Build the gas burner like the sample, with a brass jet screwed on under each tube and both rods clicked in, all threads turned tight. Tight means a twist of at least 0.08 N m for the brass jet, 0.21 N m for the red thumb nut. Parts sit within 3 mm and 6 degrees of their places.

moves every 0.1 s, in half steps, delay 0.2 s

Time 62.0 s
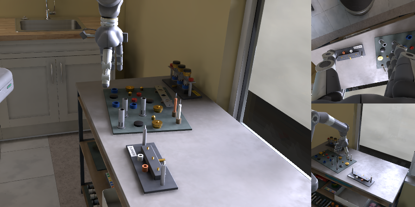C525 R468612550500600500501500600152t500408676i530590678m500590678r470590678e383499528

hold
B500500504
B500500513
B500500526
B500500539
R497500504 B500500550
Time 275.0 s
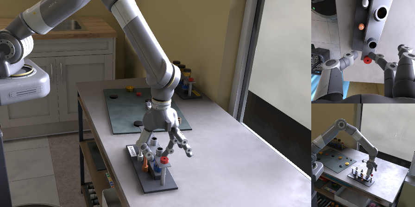C525 R517659492501600501591499541033t500473676i530610669m500529679r470611667e458532544

R495500459m500491498
R495500471m500486497
R516502488500502502500m500483496
R540502505m500483496
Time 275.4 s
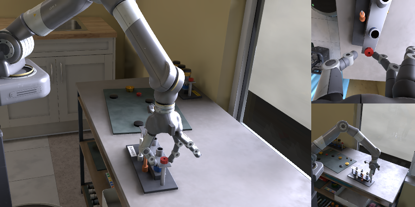C525 R518659484501600500591499541042t500472676i530621661m500537680r470620660e459534540

R548500516m500488497
R541500521i500502498m500501501r500502499
R516500527i500503497m500505502r500503498
R493500531i500503497m500507502r500503498
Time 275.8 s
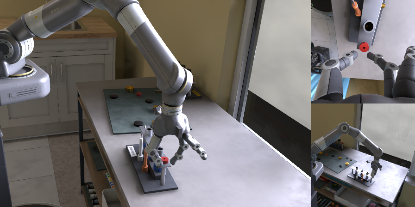C525 R526659485499600500592500540024t500472676i530621661m500519676r470620660e462540540

R489500543
R498500552
R508502550t500507499r500501499
R508502540t500512498
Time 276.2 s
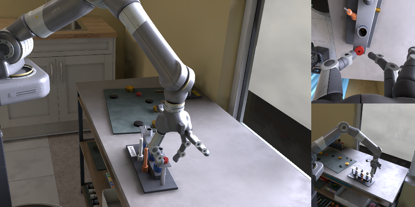C525 R525659490499600499591501540038t500464677i530624658m500525678r470623658e461537544

R487502520t500515497
R460500495t500515497r500502498
R449500477t500507498
R459498469t500499500
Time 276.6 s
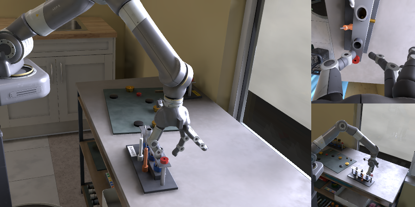C525 R523660497500600500591500541031t500472676i530624657m500526678r470623659e459533547

R485500469500500500500t500496501r500503497
R509500471
R512500463
R503500456m500496499e511516484
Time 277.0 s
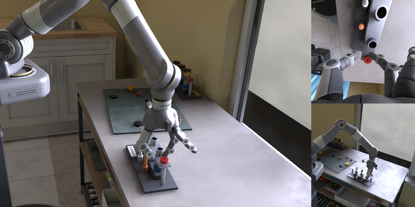C525 R517659492500600501591500541031t500474675i530624657m500528678r470622659e457532543

R493500456t500499500m500492498r500504496
R493500468m500487498
R514502488m500484497
R540502505m500483496
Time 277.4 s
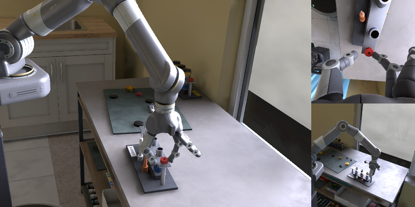C525 R518659484500600500591500541041t500472676i530624657m500537680r470622659e459534540

R550500516m500488497r500503498
R543500523i500501499m500500501
R516500527m500505501
R493500531
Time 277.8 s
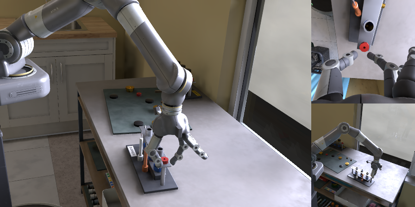C525 R526659485500600500592500540024t500472676i530624657m500520676r470623658e462539540

R489500543m500504501
R498500550
R506502552t500507499
R507504542t500512498
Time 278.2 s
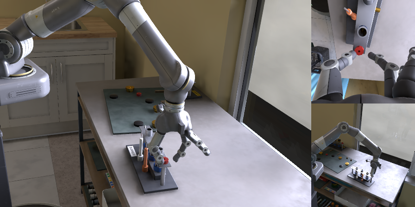C525 R525659490500600499591501541038t500464677i530625657m500525678r470624657e461536544

R487502520t500514498
R459500493t500514497
R447500475t500507498
R459498469t500499500
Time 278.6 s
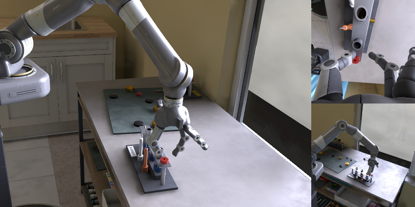C525 R523660497500600500591500540031t500472676i530625656m500526678r470625657e459533547

R487500469
R511500471t500496501e510516489
R512500463m500499499
R503500458
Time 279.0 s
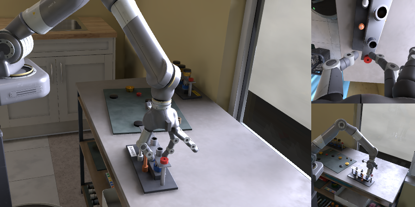C525 R517659492500600501591500541031t500474675i530625656m500528679r470625657e458532544

R493500458m500492498
R493500468m500487497
R514502488m500483497
R538502504m500483496
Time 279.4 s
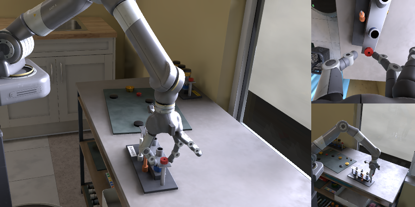C525 R518659484500600500591500541042t500472676i530625656m500537680r470625657e459534540

R533500507m500488497
Rm500500501
Rm500505502
Rm500506502
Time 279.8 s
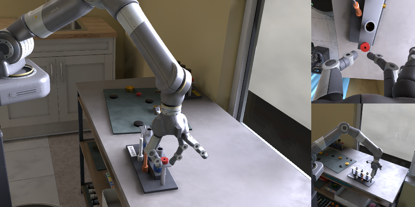C525 R524659484500600500591500540024t500472676i530625656m500519676r470625657e461538540

Rm500504501
hold
R500500500
R502500502m500501500
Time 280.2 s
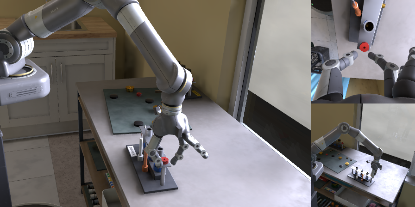C525 R524659484500600500591500540030t500472676i530625656m500525678r470625657e461538540

hold
hold
hold
R517502509
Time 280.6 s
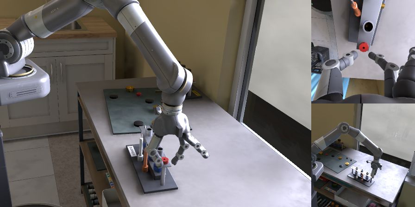C525 R524659484500600500591500540031t500472676i530625656m500526678r470625657e461538540

R530504517
R516504527
R493500531
R489500543
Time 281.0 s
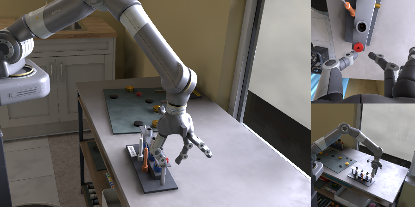C525 R528660487500600499591500541032t500470676i530625656m500526678r470625657e462539541

R498500552t500504499
R506502550t500508499
R507504542t500513498
R487502520t500515497
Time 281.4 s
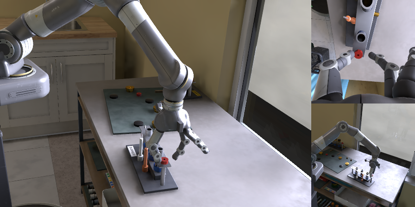C525 R525660494499600499592501540041t500461678i530625656m500526678r470625657e461536546

R461500494t500515497
R447498475t500508498
R458498471t500499500
R487500469t500496501e500502488
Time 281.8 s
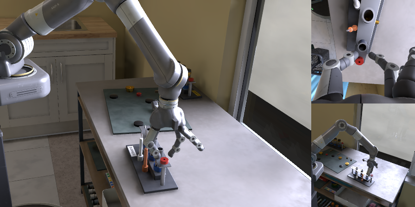C525 R519660495500600500591500541027t500476675i530625656m500526678r470625657e458532546

R509500471t500495501
R512498463
R503500456m500496499
R495500459m500492498
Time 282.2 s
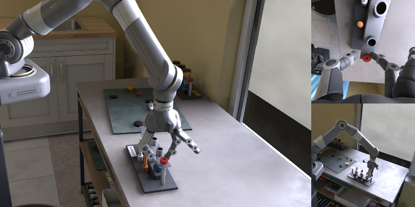C525 R518660489500600500591500541037t500473676i530625656m500533679r470625657e458533543

R493500470m500487497
R514502490m500484497
R540502505m500483496
R550500516m500488497
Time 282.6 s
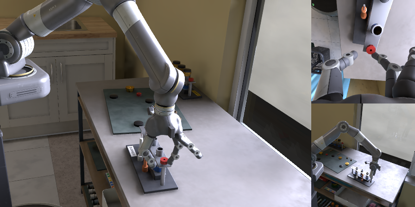C525 R520660483500600500592500540034t500472676i530625656m500530679r470625657e460536539

R541500521m500500501
R516500527m500505502
R493500531m500506502
R489500543
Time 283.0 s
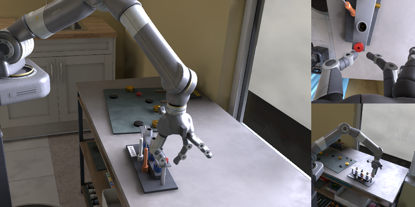C525 R527660487500600499591500541028t500471676i530625656m500522678r470625657e462540541

R498500552t500504499m500502500
R508502552
R507502542t500512498
R487502518t500515497
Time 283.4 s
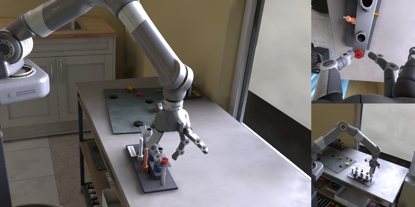C525 R525660494499600499592501540041t500461678i530625656m500526678r470625657e461536546

R459500493t500515497
R447498477t500508498e483478493
R459498469t500499500
R487502469t500496501
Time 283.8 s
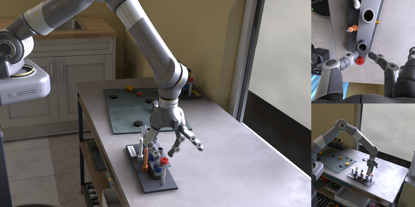C525 R519660495500600500591500540026t500476675i530625656m500526678r470625657e458532547

R509500469
R512500463t500497501
R503500458
R495500459m500492498
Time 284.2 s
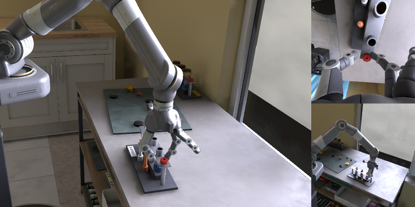C525 R519660489500600500591500541037t500473676i530625656m500533679r470625657e458533543

R493500468m500487497
R514502488m500484497
R541502507m500483497
R550500518m500489497
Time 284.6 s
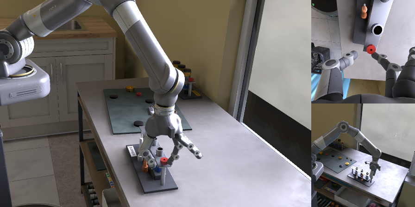C525 R520660483500600500592500540034t500472676i530625656m500529678r470625657e460536539

R541500523m500501500
R516500525m500505501
R493500531m500506502
R489500543
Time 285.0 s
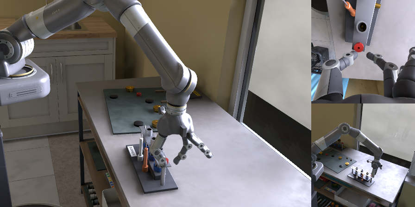C525 R527660487500600500591500540028t500471676i530625656m500522677r470625657e462540541

R498500552t500503499
R508502552t500507498m500501500
R507504542t500512497
R487502518t500515497
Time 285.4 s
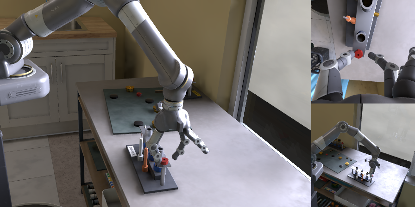C525 R525660494499600499592501540041t500461678i530625656m500525678r470625657e461536546

R462500496t500514497
R465498490
Rt500500501
R500502502t500496501
